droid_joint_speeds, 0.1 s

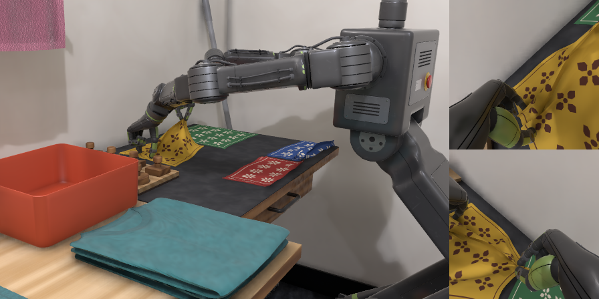R joints 81 3 -79 46 56 -59 36, 689 2 860, 0 1 -100, 98 19 0, 0, tips 16 38 123, 19 53 125, 7 45 63, -10 43 56, -22 42 51. L joints 80 27 -97 58 -117 44 -137, 688 191 775, 1 -1 -100, -100 5 -1, 21, tips 14 -21 124, 15 -71 125, 6 -44 74, -10 -40 66, -21 -39 59. Torso joints 343. Base. Camera -342 1244 1201, 55 -79 -27, -82 -57 2

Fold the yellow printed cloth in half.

[0.00, -0.01, 0.00, -0.02, 0.00, 0.01, -0.01, 1.00, 0.000, 0.000, 0.000, 0.000, 0.000, 0.000, 0.000, 0.000, 0.000, 0.000, 0.000, 0.000, 0.000, 0.000, 0.000, 0.00, 0.05, -0.01, 0.10, -0.05, 0.02, 0.08, 1.00, 0.001, -0.031, -0.012, 0.001, 0.030, -0.012, 0.000, 0.000, 0.000, 0.000, 0.000, 0.000, 0.000, 0.000, 0.000, 0.000, 0.000, 0.000, 0.00]
